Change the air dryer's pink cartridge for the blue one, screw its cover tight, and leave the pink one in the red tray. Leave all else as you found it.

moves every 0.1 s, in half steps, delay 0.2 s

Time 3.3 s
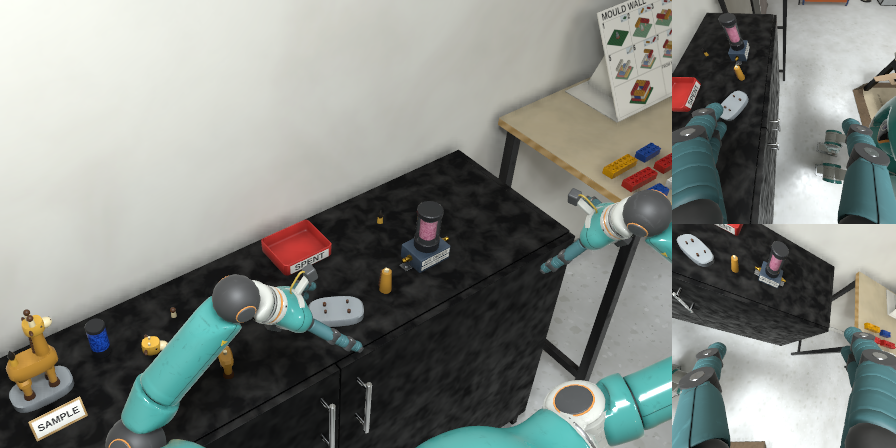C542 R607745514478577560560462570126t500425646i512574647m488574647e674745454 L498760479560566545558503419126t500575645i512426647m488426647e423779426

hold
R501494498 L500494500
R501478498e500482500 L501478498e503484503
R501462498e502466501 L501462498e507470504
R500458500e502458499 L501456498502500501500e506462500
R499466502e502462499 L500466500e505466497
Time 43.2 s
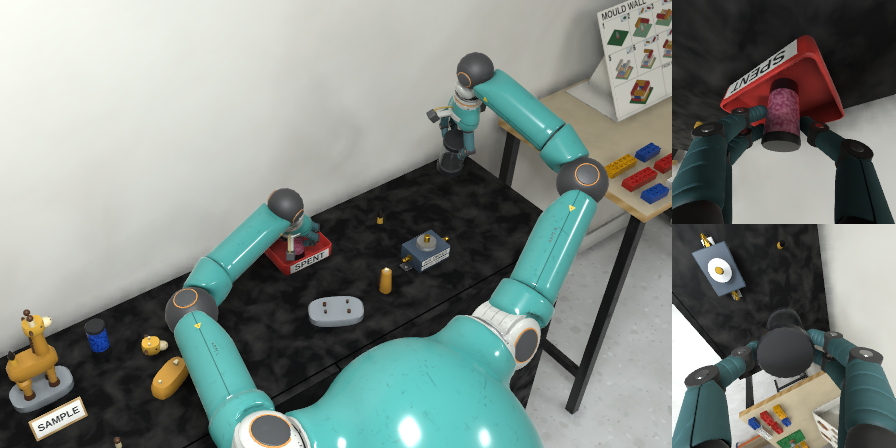C542 R567760606498596529468472590046t500468645i512532647m488532647e615733538 L478809583504584553400502504033t500525646i512474647m488475647e437770488

L500444500t500510500i500493500m500492500
L497416497
L483410485500494500500
L465424470500488500500m500499500
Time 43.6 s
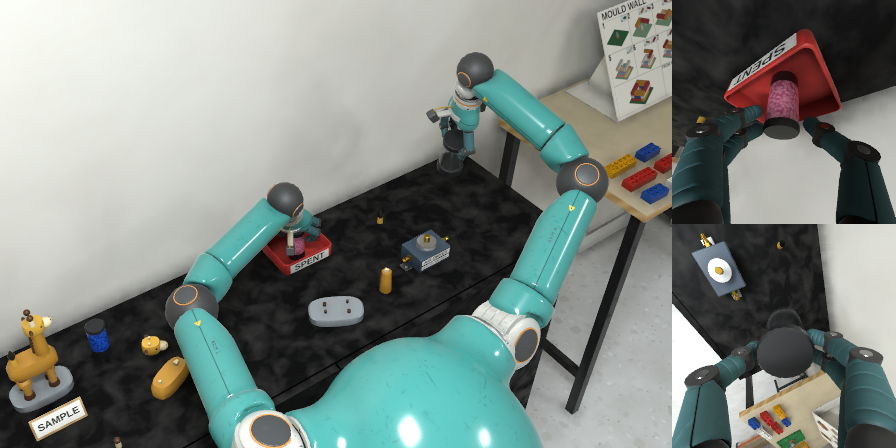C542 R567760606498596529468472590046t500468645i512532647m488532647e615733538 L478803583504585553400502504047t500532646i512467647m488468647e438767488

L443454450499484502500
L428482435499480502500
L421498430500476500500
L419502429500476500500
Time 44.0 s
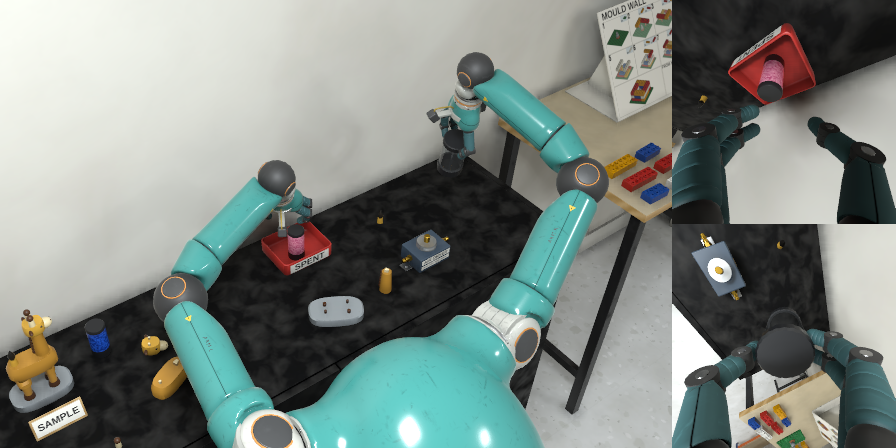C542 R567760606498596529468472590046t500468645i512532647m488532647e615733538 L471787576499584553400502496053t500536646i512465647m488465647e432758484

L421502430499476502500
L421502430499476502500
L421500430500476500500
L421500430500476500500
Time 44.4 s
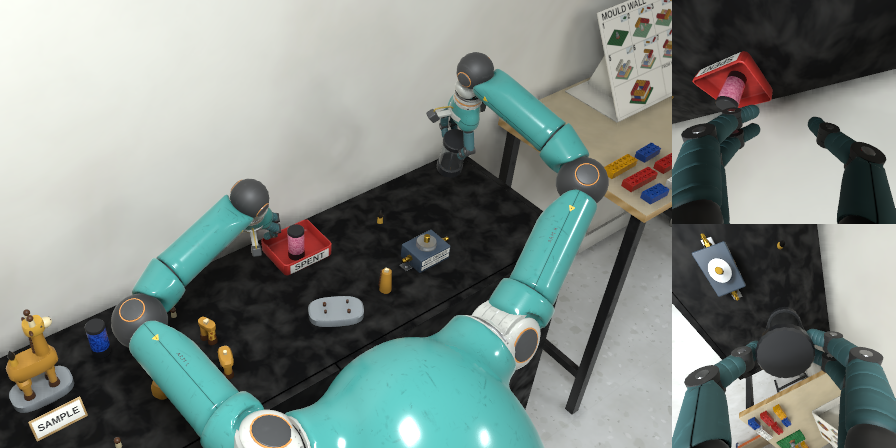C542 R567760606498596529468472590046t500468645i512532647m488532647e615733538 L453787561489584553402501479054t500536646i512465647m488465647e417759472

L421500430499476502500
L421500430499476502500
L421500430500476500500
L421500430500476500500e468490425
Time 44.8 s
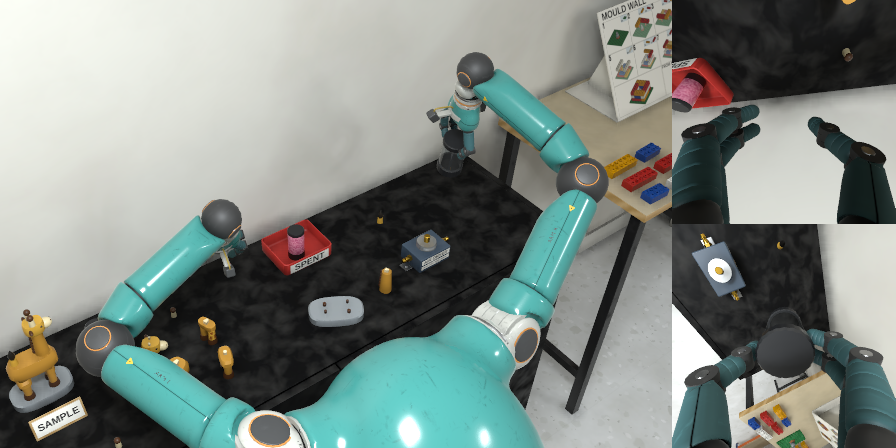C542 R567760606498596529468472590046t500468645i512532647m488532647e615733538 L436787545479583551408501461054t500536646i512465647m488465647e406760458

L421500430499476502500
L421500430499476502500
Ri500478494 L421500430500476500500
L421500430500476500500
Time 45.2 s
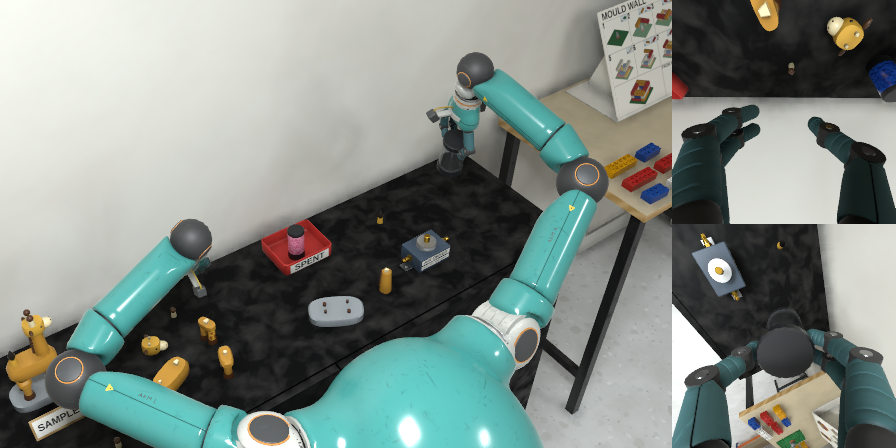C542 R567760606498596529468472590046t500468645i512532647m488532647e615733538 L419787529470583547416500445054t500536646i512465647m488465647e398759441

L421500430499476502500
L423504432499476502500
L430516442500478500500e499490434
L441528456500482500500
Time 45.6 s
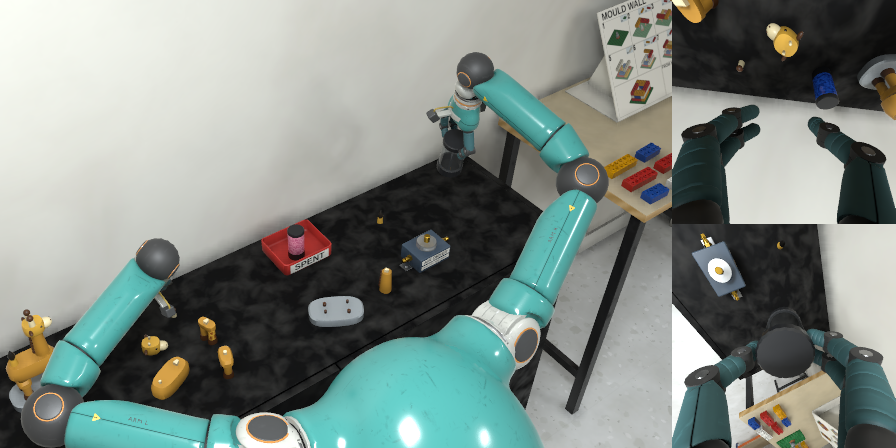C542 R567760606498596529468472590046t500468645i512532647m488532647e615733538 L402787514462583541427500431054t500536646i512465647m488465647e395758423

L463534476
L483534495
L495522503
L499510502
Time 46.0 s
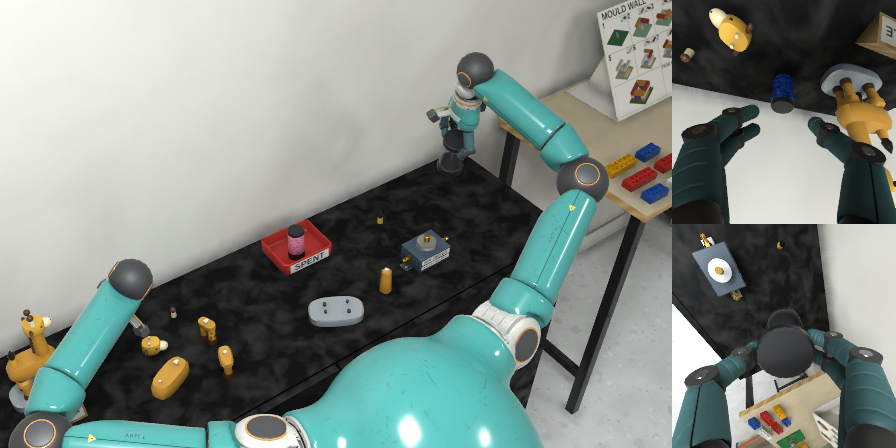C542 R567760606498596529468472590046t500468645i512532647m488532647e615732538 L389792504457583536436500423054t500536646i512465647m488465647e395757412

hold
L500500500500498500500
hold
hold
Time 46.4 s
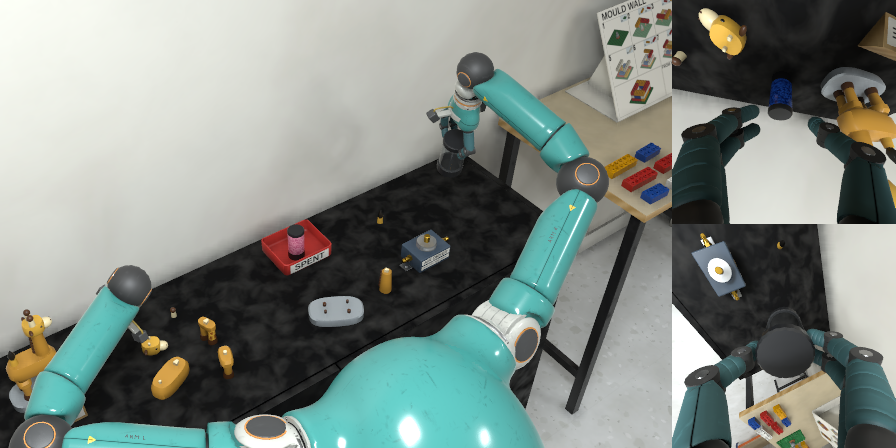C542 R567760606498596529468472590046t500468645i512532647m488532647e615732538 L388795504457583536436500423054t500536646i512465647m488465647e395758412

L494514507t500499500i500501500m500501500
L488528513
L482542520
L477550523
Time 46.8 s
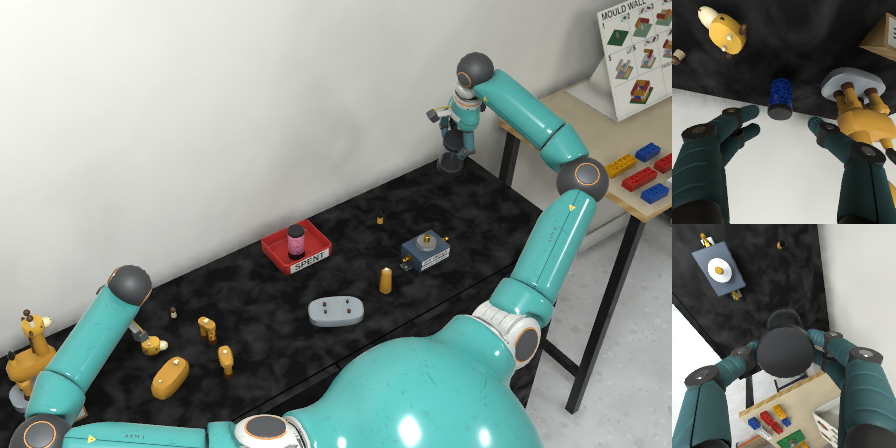C542 R567760606498596529468472590046t500468645i512532647m488532647e615732538 L388796505456583536437500422053t500536646i512465647m488465647e395759412

L480546522
L483536516
L489524510
L492514506
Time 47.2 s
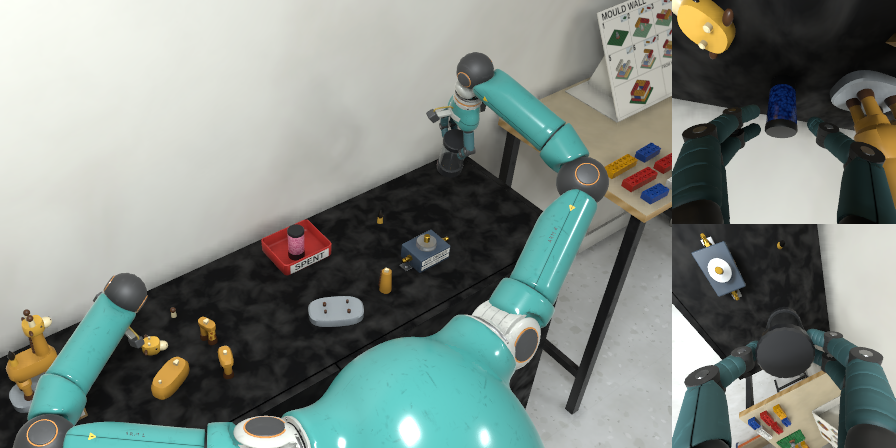C542 R567760606498596529468472590046t500468645i512532647m488532647e615732538 L384806509456583535437500422052t500535646i512466647m488466647e394763415

L495506503
L498504501
hold
hold
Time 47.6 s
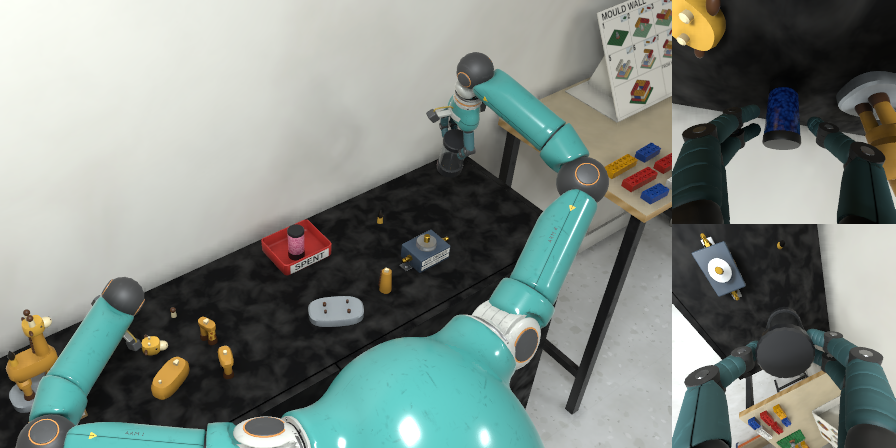C542 R567760606498596529468472590046t500468645i512532647m488532647e615732538 L382809511456583536437500422052t500535646i512466647m488466647e394765417

hold
Lt500495500i500505500m500505500
L499500502
Lt500495500i500505500m500505500
Lt500495500i500506500m500505500
Lt500495500i500506500m500505500
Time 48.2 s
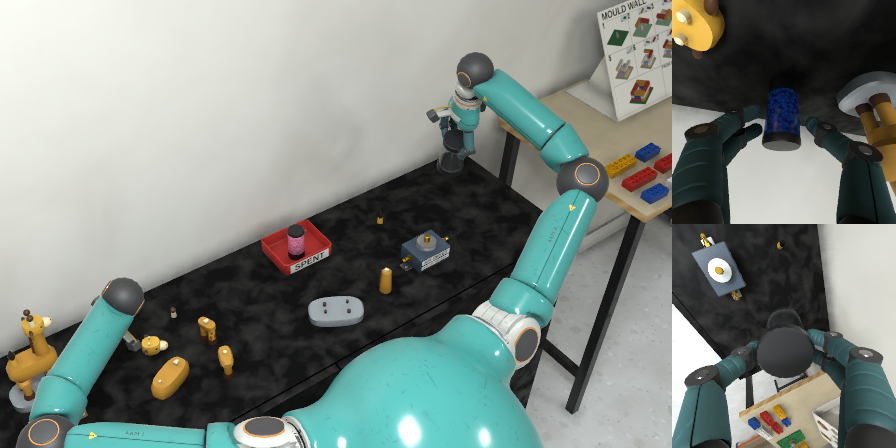C542 R567760606498596529468472590046t500468645i512532647m488532647e615732538 L381810511456583536437500422046t500532646i512469647m488469647e394765417

Lt500494500i500506500m500505500
Lt500494500i500506500m500505500
Lt500499500i500501500m500505500
Lt500500499i500501499m500505500
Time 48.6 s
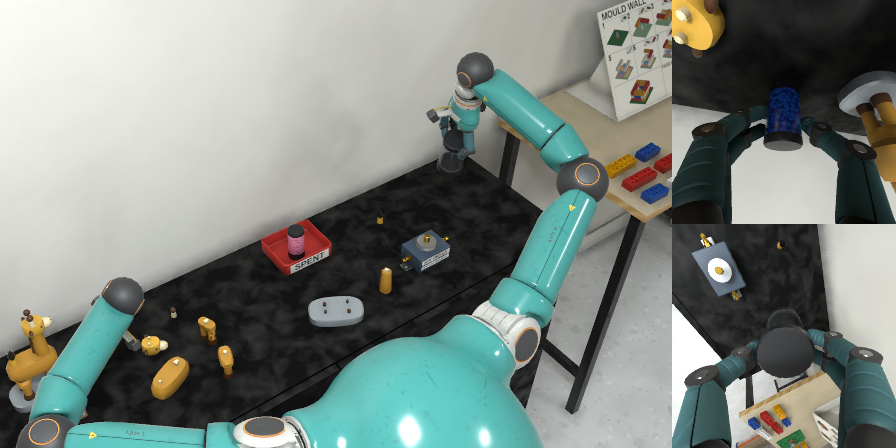C542 R567760606498596529468472590046t500468645i512532647m488532647e615732538 L381810511456583536437500422035t500526646i512475647m488475647e394765417

Lt500494498i500505498m500502499
L502488501t500489497i500508498m500504498
L506472502e501482504
L522442510m500505498
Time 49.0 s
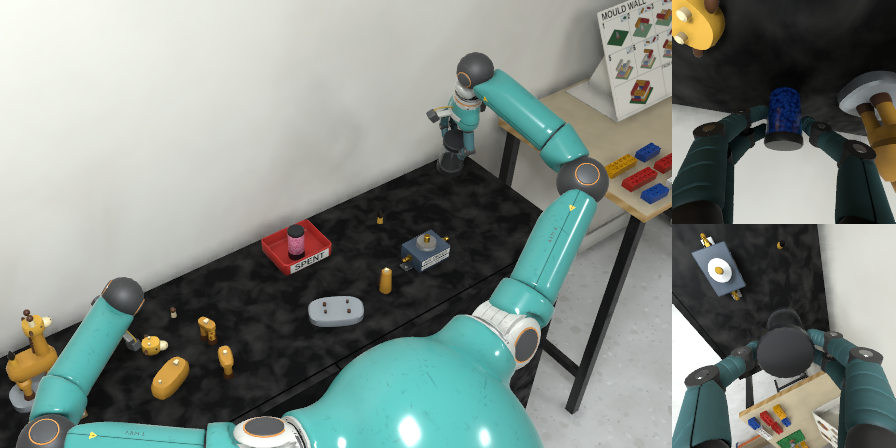C542 R567760606498596529468472590046t500468645i512532647m488532647e615732538 L381810511456583536437500422033t500526646i512475647m488478647e394765417

L541418517i500508498m500506499
L556408523500502500500t500490497i500509497m500507498
L561414527500506500500t500489496i500510497m500508498
L574434532500512500500t500488496i500511497
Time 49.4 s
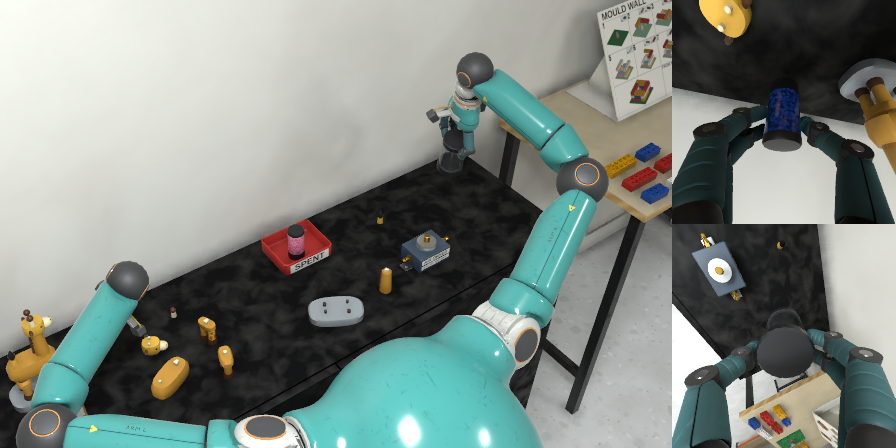C542 R567760606498596529468472590046t500468645i512532647m488532647e615733538 L386798513456582536437500422031t500524646i512475647m488477646e394761420

L588458536500518500500
Re501500498 L595480540500524500500e512490555
L599494541500528500500e516490556
L601498541500530500500
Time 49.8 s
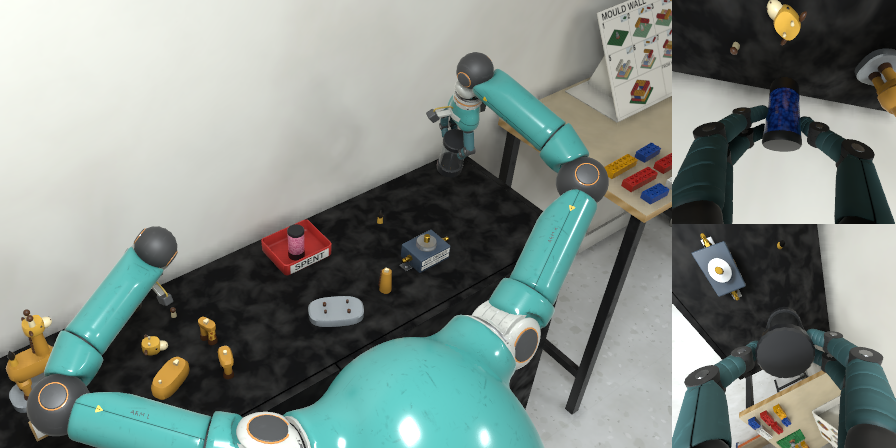C542 R567760606498596529468472590046t500468645i512532647m488532647e615733538 L402784520459582539431500428031t500524645i512476647m488477646e396758432

L599498541500530500500
L599500541500528500500
L601500541500528500500
L599500541500530500500
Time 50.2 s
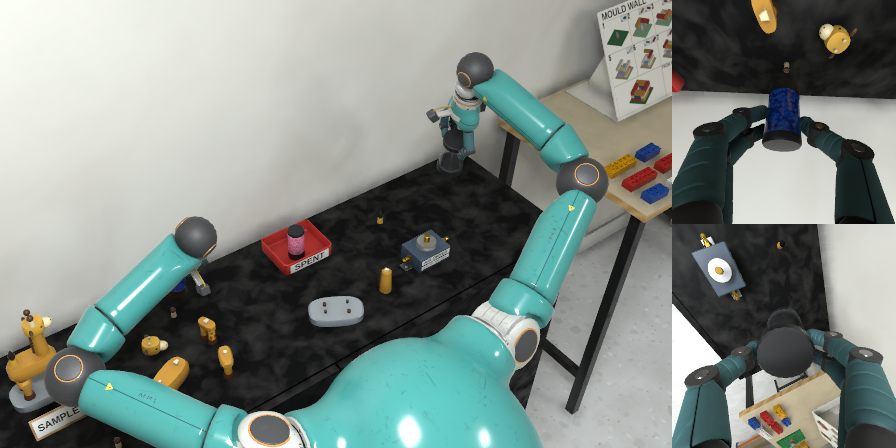C542 R567760606498596529468472590046t500468645i512532647m488532647e615732538 L424783529468582547417500444031t500524645i512476647m488477646e400757444

L591500539501528498500e533494556
L558498524501516498500e522496535
L521498508e506498510
L500500500500502500500
